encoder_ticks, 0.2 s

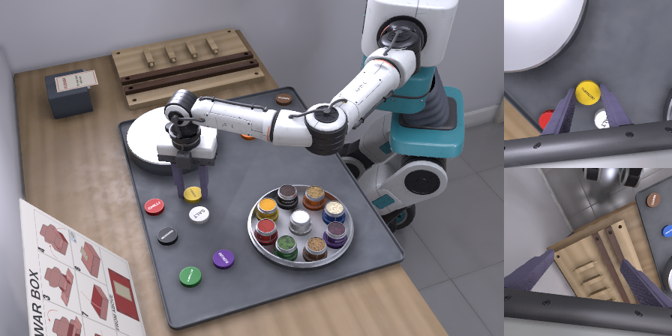R joints 125 17 -107 67 -57 98 -133, 514 -107 253, 0 0 -100, 0 100 0, 128. L joints 79 69 -77 72 85 -91 99, 478 531 18, 0 0 -100, -99 -12 0, 46. Torso joints 267. Base. Camera 100 1378 983, 19 -69 -69, -97 -25 -1
3468,2240,831,2810,1395,3162,539,128,2946,2832,1172,2865,3020,1008,3177,46,267,0,0,2048

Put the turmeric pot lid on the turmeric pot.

3467,2240,831,2810,1395,3162,539,128,2946,2832,1172,2865,3019,1008,3177,36,267,0,0,2048
